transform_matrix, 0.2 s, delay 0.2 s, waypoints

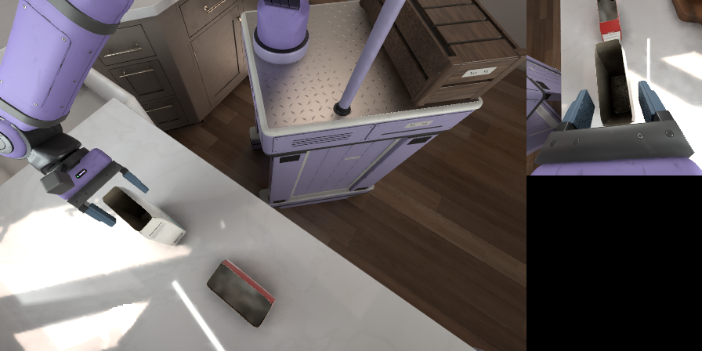R 652 476 150, -52 53 -67, 71 71 1, 70. Camera 407 639 569, -7 -39 -92, -99 16 0
matrix: -0.478 0.708 -0.520 0.652 0.471 0.706 0.528 0.476 0.741 0.008 -0.671 0.150; gripper: 0.070

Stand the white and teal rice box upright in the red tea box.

matrix: -0.479 0.708 -0.518 0.652 0.472 0.706 0.529 0.476 0.740 0.009 -0.672 0.142; gripper: 0.058
